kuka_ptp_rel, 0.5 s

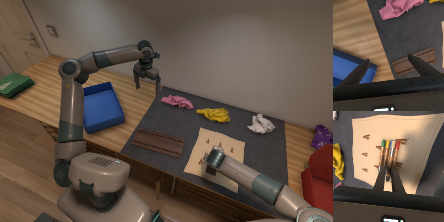R joints 129 54 -123 139 -104 66 -12, 525 -242 932, 46 7 -88, -87 -13 -47, 18. L joints 132 33 -113 82 123 -97 44, 619 241 1127, 0 0 -100, 0 -100 0, 128. Torso joints 572. Base. Camera -1 -242 1820, 59 33 -74, 52 -85 3

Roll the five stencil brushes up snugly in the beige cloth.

R: PTP_REL {A1 2.41, A2 0.69, A3 1.30, A4 0.19, A5 3.62, A6 1.23, A7 -1.56}
L: PTP_REL {A1 -1.07, A2 -1.27, A3 3.06, A4 4.64, A5 0.16, A6 1.27, A7 -4.07}
L: GRIP(107.0)
